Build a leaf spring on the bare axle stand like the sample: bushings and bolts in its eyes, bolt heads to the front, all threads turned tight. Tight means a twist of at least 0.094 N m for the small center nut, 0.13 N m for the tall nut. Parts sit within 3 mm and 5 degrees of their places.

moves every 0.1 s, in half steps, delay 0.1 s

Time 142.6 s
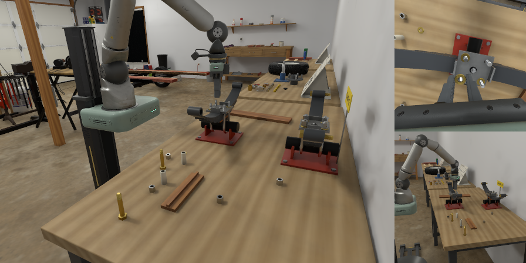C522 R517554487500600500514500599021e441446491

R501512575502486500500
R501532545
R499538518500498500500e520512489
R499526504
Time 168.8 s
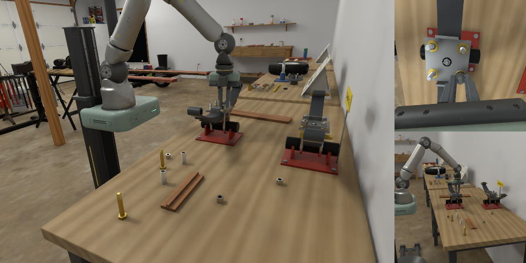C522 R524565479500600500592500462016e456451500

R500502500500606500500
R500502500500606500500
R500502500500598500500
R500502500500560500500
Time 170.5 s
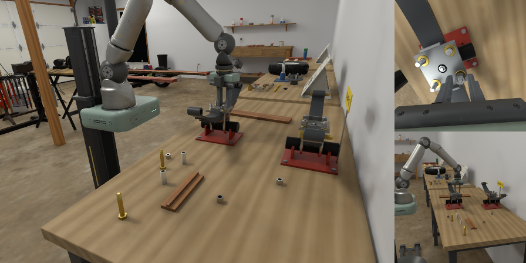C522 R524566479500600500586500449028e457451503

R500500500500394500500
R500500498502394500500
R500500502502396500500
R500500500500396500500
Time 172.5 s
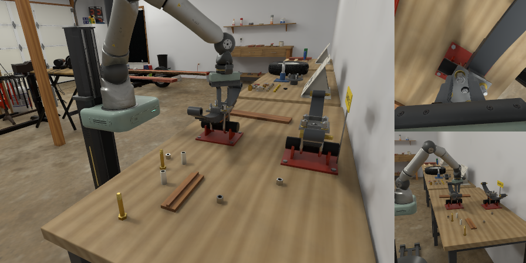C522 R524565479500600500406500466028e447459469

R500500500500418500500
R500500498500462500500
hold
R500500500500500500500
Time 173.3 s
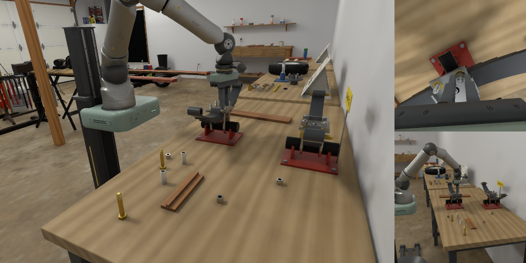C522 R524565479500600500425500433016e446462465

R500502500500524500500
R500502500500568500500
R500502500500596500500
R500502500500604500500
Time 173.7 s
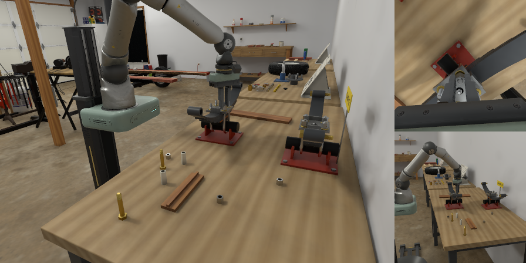C522 R524565479500600500404500471016e447459470

R500502500500606500500
R500502500500606500500
R500502500500606500500
R500502500500606500500e508490529
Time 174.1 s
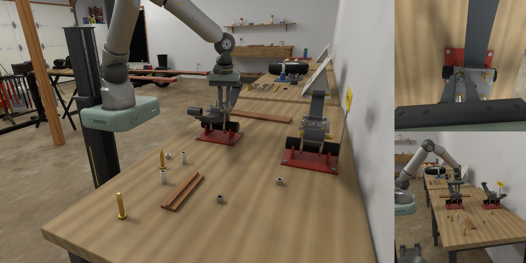C522 R524565479500600500408500540016e449456476

R500502500500606500500
R500502500500604500500
R500502500500604500500
R500502500500606502500
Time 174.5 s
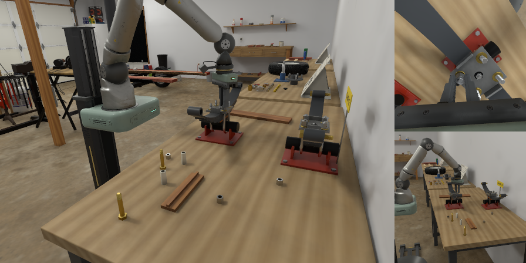C522 R524565479500600500475500597016e451453485

R500502500500606502500
R500502500500606500500
R500502500500606500500
R500502500500606500500
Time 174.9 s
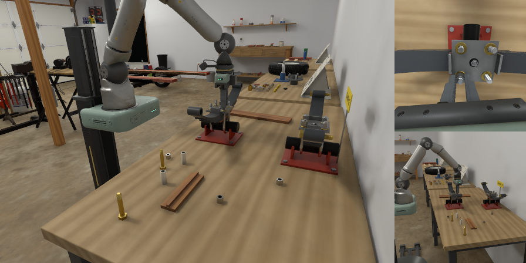C522 R524565479500600500544500590016e453452490

R500502500500604500500e507496519
R500502500500604500500
R500502498500606500500
R500502498500606500500
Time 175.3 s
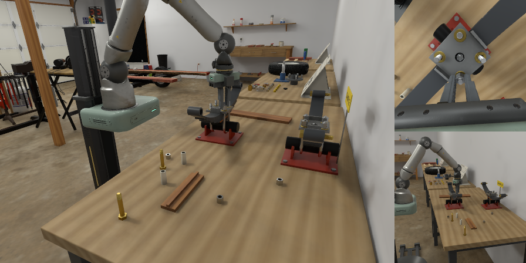C522 R524565479500600500598500521016e455451497

R500502498500606500500
R500502500500606500500
R500502500500606500500
R500502498500606502500
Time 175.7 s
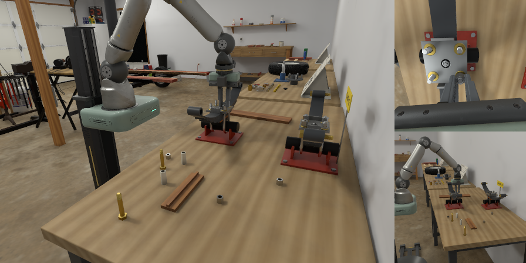C522 R524565479501600500588500452016e456451501

R500502498500606502500
R498502500500604500500
R498502500500580500500e504502515
R498500500500540500500
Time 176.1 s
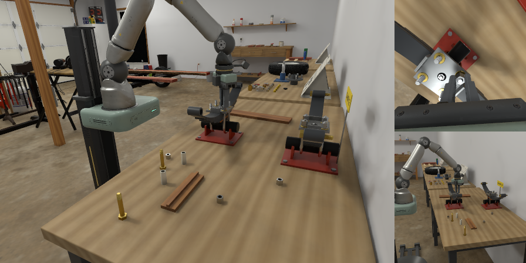C522 R524566479500600500524500403016e458451508

hold
hold
R498500500500498500512
hold
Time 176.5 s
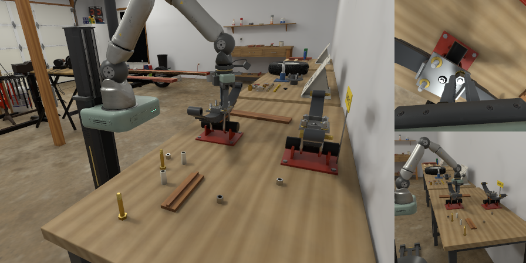C522 R524566479500600500519500402028e458451508

R500500500500492500500
R502500500500454500500
R502500500500414500500
R500500500500398500500
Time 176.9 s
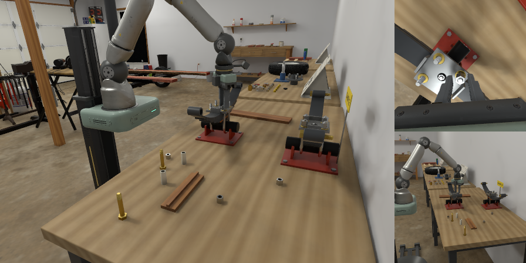C522 R524566479500600500542500409028e458451507

R500500500500394500500
R500500500500394500500
R500500500500394500500
R500500500500394500500
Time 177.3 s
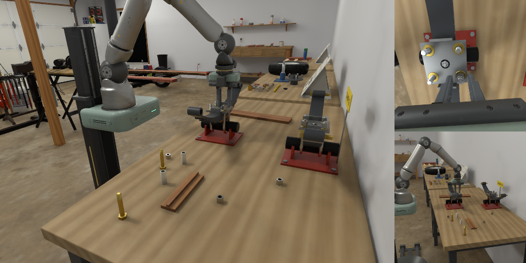C522 R524566479500600500594500467028e457451502

R500500500500394500500e491502468
R500500500500396500500
R500500498500396500500
R500500500500394500500
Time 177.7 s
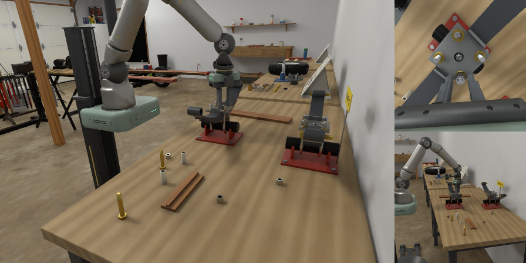C522 R524566479500600500584500554028e454451494

R500500500500394500500
R498500500500394500500
R498500500500394500500
R500500500500394500500
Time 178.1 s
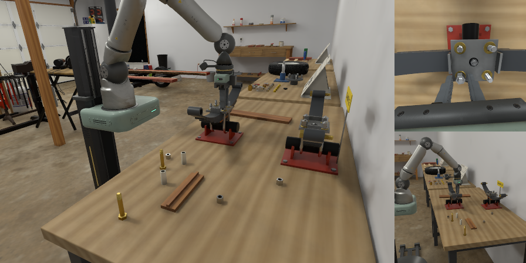C522 R524565479500600500529500596028e453452490

R500500500500396500500
R500500500500396500500e491510464
R500500500500394500500
R500500498500394500500
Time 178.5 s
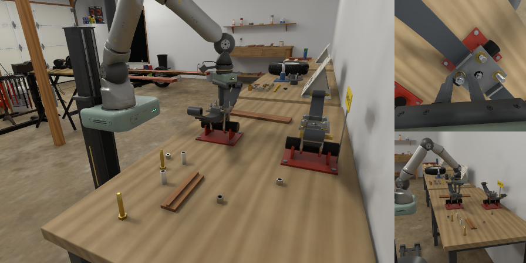C522 R524565479500600500451500587028e451453484

R500500500500394500500
R500500500500394500500
R500500500500396500500
R500500502500396500500
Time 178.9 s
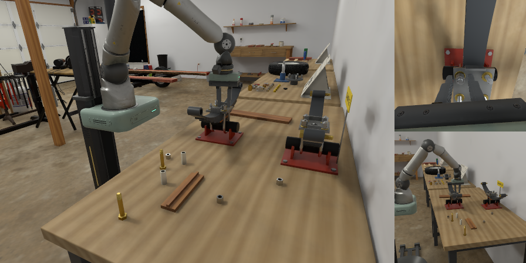C522 R524565479500600500401500515028e448457474

R502500500500394500500e490520458
R500500500500394500500
R500500500500402500500
R500500502500440500500
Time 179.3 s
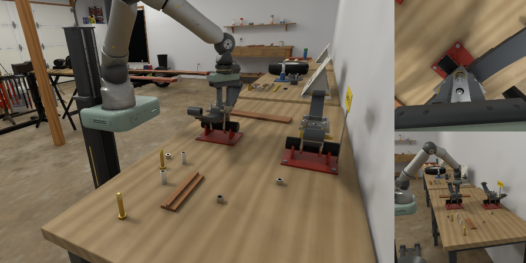C522 R524565479500600500415500448028e447460468

R500500500500480500500
R500500500
R500500500500500500472
hold
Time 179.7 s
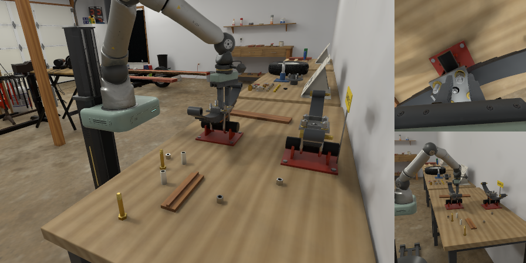C522 R524565479500600500425500433025e446462465

hold
hold
R500500500500508500500
R500500500500546500500
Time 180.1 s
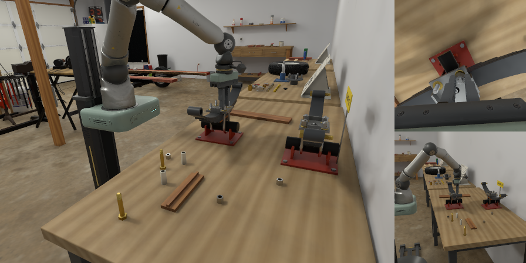C522 R524565479500600500425500434016e446462465

R500500500500584500500
R500500500500602500500
R500500500500606500500
R500500500500606500500
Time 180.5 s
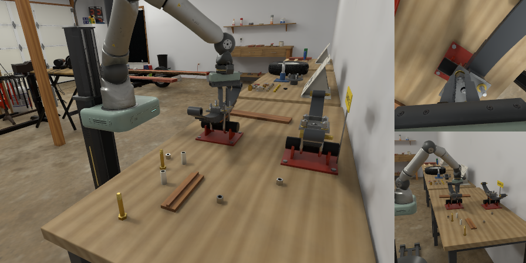C522 R524565479500600500400500501016e448457473

R500500500500606500500e507488531
R500500500500606500500
R500500500500606500500
R500500500500606502500
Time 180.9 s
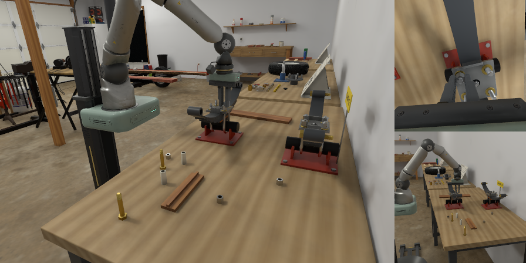C522 R524565479500600500432500573016e450454481

R500500500500604502500
R500500500500604500500
R500500500500606500500
R500500500500606500500
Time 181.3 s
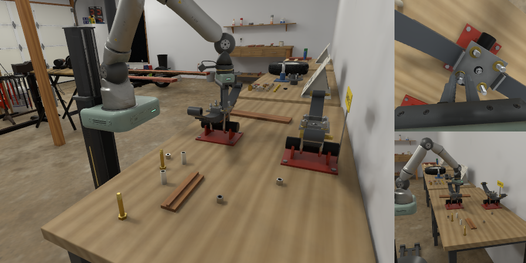C522 R524565479500600500495500600016e452453486

R500500500500606500500
R500500500500606500500
R500500500500606500500e507496519
R500500500500604500500
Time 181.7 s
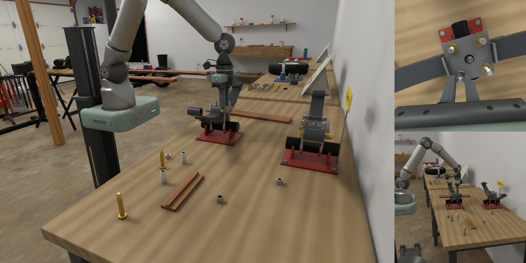C522 R524565479500600500576500565016e454451493

R500500500500604500500
R500500500500606500500
R500500500500606500500
R500500500500606500500
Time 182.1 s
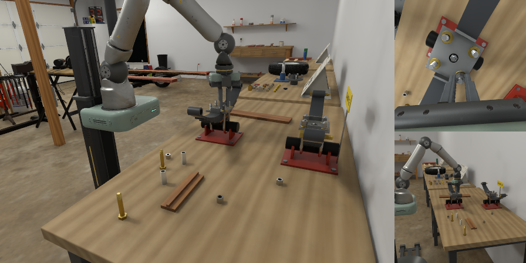C522 R524566479500600500600500501016e455451498

R500500500500606500500
R500500500500606500500
R500500500500604500500
R500500500500604500500
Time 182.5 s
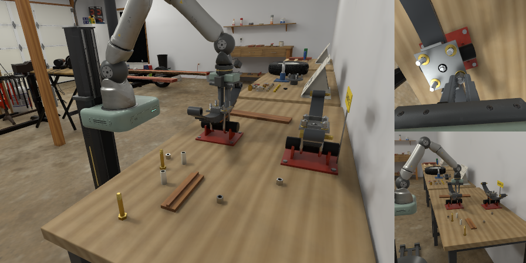C522 R524566479500600500563500422016e458451505

R500500500500598500500
R500500500500562500500
R500500500500522500500
hold
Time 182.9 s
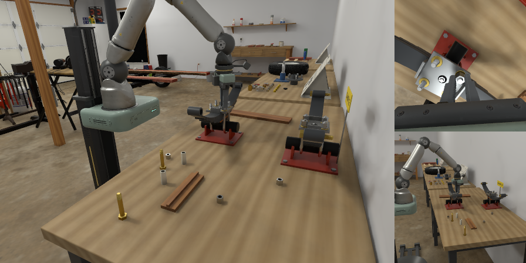C522 R524566479500600500520500402016e459451509

hold
R500500500500500500512
hold
hold
hold
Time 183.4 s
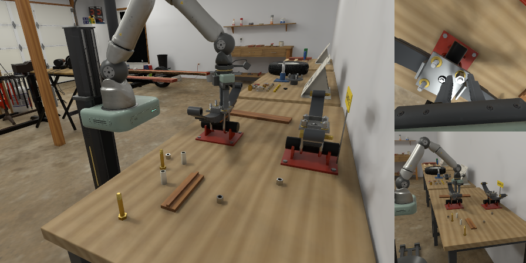C522 R524566479500600500519500402028e459451509

R500500500500474500500
R500500500500432500500e491498476
R500500498500404500500
R500500498500396500500
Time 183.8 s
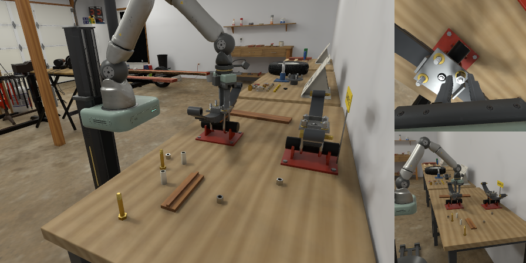C522 R524566479500600500542500409028e458451506

R500500500500394500500
R500500500500394500500
R500500500500396500500
R500500502500394500500
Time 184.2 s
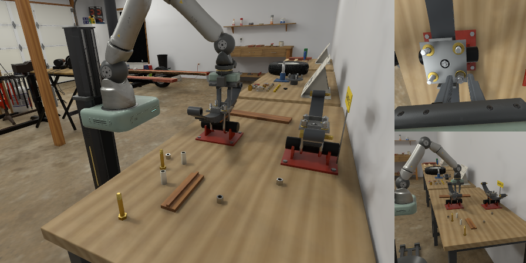C522 R524566479500600500595500467028e456451501

R500500500500394500500
R500500500500396500500
R500500500500394500500
R498500500500394502500e491504468
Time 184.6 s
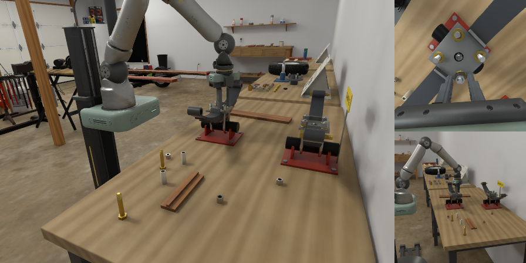C522 R524566479500600500584500554028e454451494

R500500500500396502500
R500500500500394500500
R500500500500394500500
R500500500500394500500
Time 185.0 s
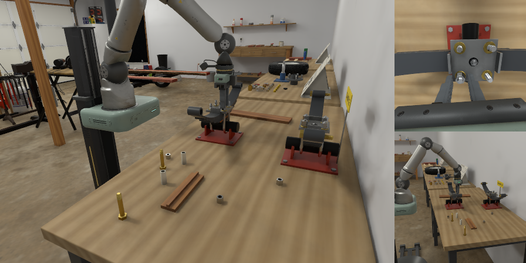C522 R524566479500600500529500596028e453452489

R500500500500396500500
R500500500500394500500
R500500500500394500500
R500500500500394500500e490514462
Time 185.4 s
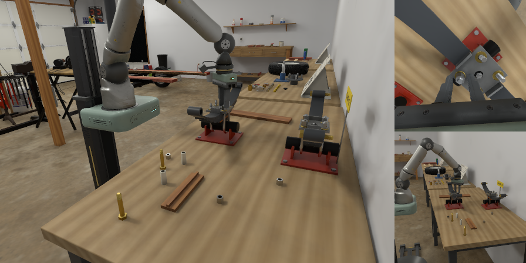C522 R524566479500600500442500582028e450454482

R500500500500396500500
R500500498500396500500
R500500500500394500500
R500500500500394500500
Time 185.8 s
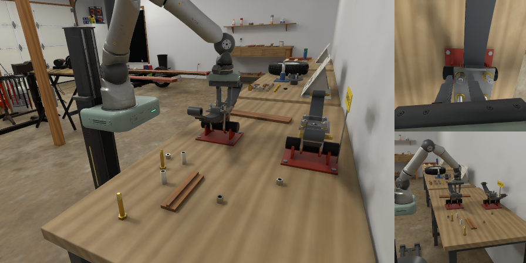C522 R524565479500600500401500515028e448457473

R500500500500394500500
R500500500500394500500
R500500500500418500500
R500500500500462500500
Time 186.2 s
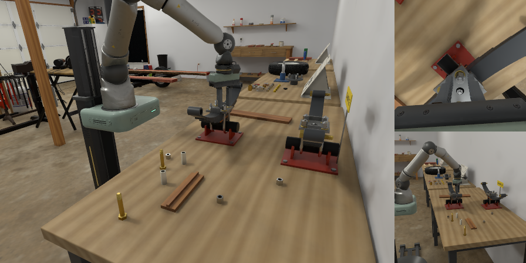C522 R524565479500600500420500441028e446461466

hold
hold
R500500500500502500472
hold
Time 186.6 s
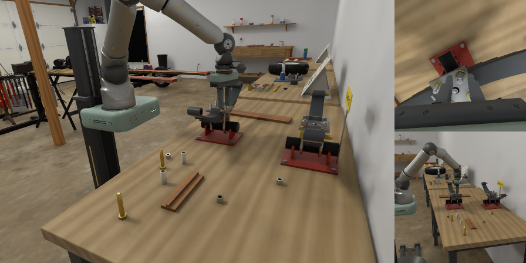C522 R524565479500600500425500434028e446461466

R500500500500500500500
hold
R500500500500524500500e502498502
R500500500500568500500
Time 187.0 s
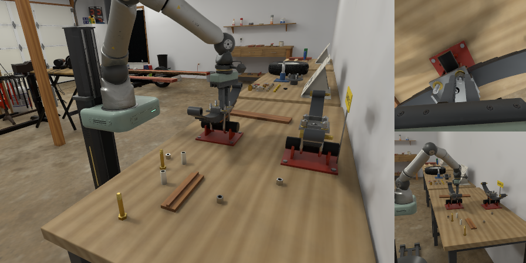C522 R524565479500600500424500435016e447461466

R500500500500600500500
R500500500500608500500
R500500500500608500500
R500500500500610500500
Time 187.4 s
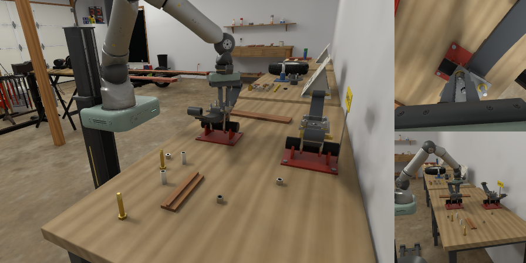C522 R524565479500600500400500493016e448458472

R500500500500610500500
R500500500500608500500
R500500500500608502500
R500500500500610502500e508492527
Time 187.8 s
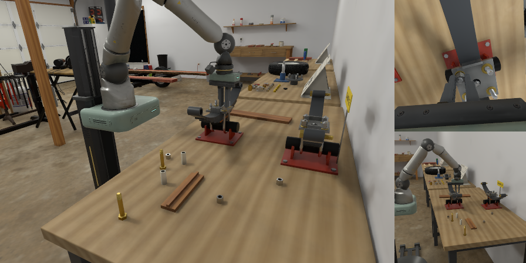C522 R524565479500600500435500576016e451454482

R500500500500610500500
R500500500500608500500
R500500500500608500500
R500500500500610500500
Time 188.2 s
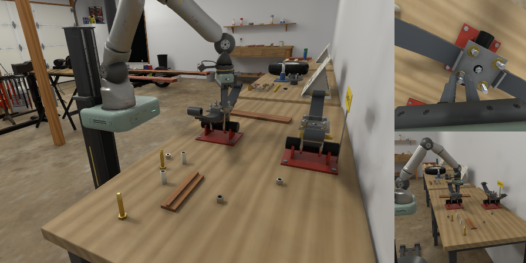C522 R524566479500600500502500600016e452452487

R500500500500610500500
R500500500500608500500
R500500500500608500500
R500500500500610500500
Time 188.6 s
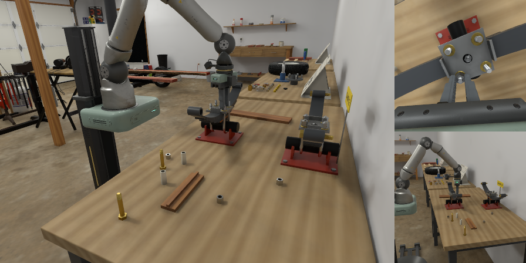C522 R524566479500600500582500558016e454451495

R500500500500610500500
R500500500500608500500e507498519
R500500500500608500500
R500500500500610500500
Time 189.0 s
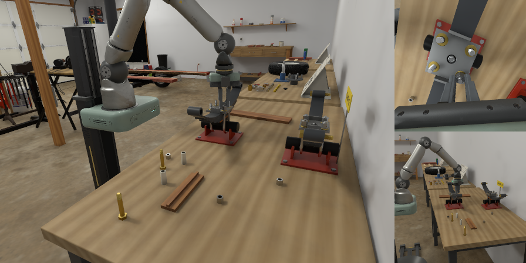C522 R524566479500600500598500479016e456451500

R500500500500610500500
R500500500500610500500
R500500500500586500500
R500500500500544500500
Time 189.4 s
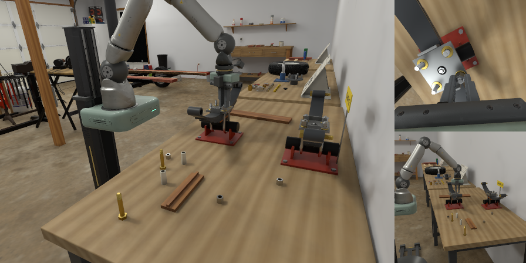C522 R524566479500600500553500415017e458451506

hold
hold
R498500500500502500510
hold
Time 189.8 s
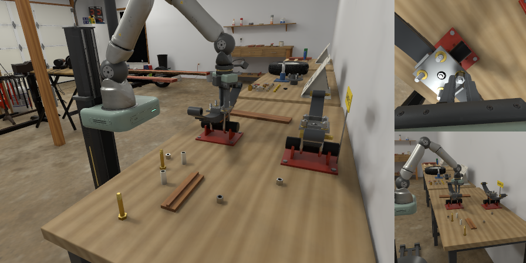C522 R524566479500600501544500410018e458451506

hold
hold
R500496500
R500478498
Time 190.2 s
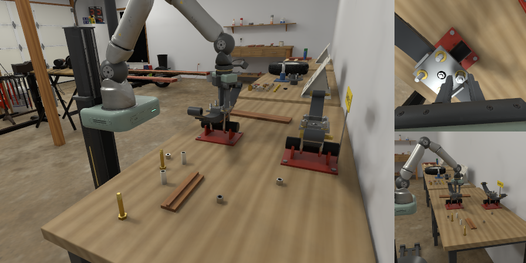C522 R524566479500600501543500410028e458451506

R501454494500496500500
R497438479500486500500
R494436461500476500500
R490464434500460500500
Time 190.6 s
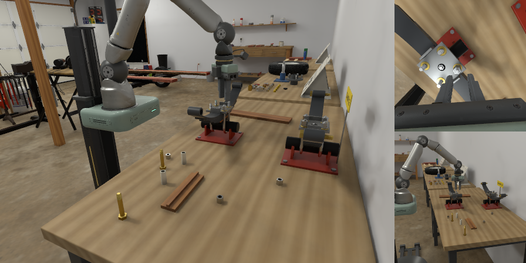C522 R523555476501600500550500413028e454448506

R489500411500444502500
R487528397500436502500
R486542393500432500500
R484546390500430498500
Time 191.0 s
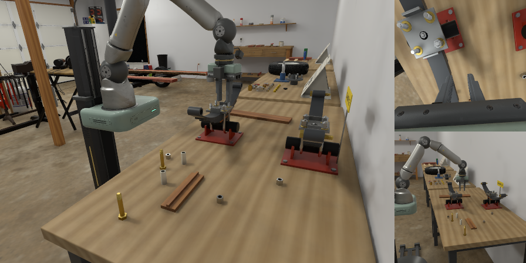C522 R521556456500600500581501441028e454450498

R484548388500430500500e510538419
R484546388498430500500
R484546388500432500500
R486546391500430500500
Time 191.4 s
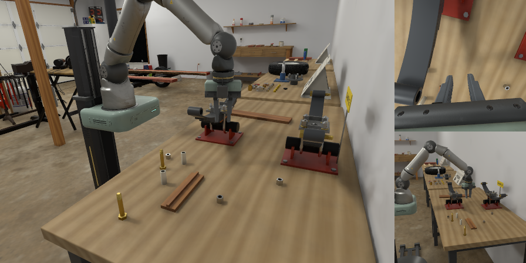C522 R517567428499600501600501497028e457461476

R486548391500430498500
R484546390498430498500
R484546390498430500500
R486548391500430500500
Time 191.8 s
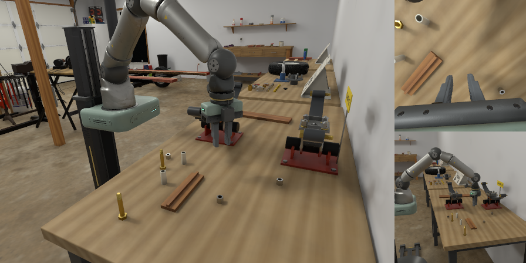C522 R514576407500600500590500543028e457471462

R486546391500432500500
R485544399498436500500
R489540413498446500500
R493538442498464498500
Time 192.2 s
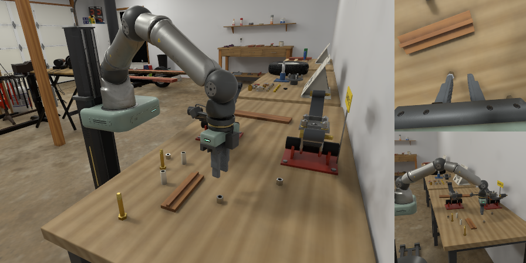C522 R510587382499600500556500583028e455494444

R496536471500482498500
R499522492500492500500
hold
R502500500498500500500
